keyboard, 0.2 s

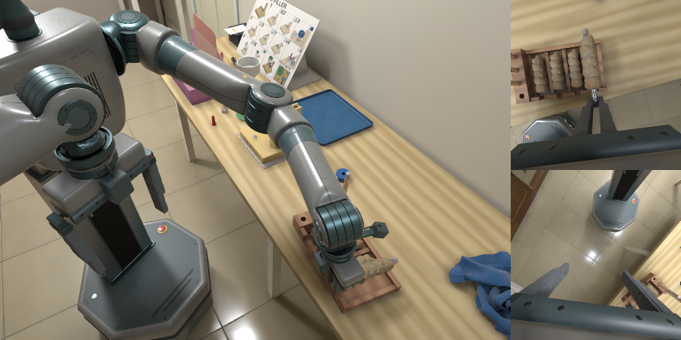R -221 476 317, 0 100 0, 56 0 83, 128. L 165 756 359, 13 99 5, 35 0 -94, 13. Base. Camera 872, -2 72 69, 100 3 0

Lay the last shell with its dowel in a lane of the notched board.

L> a1 f10 x4
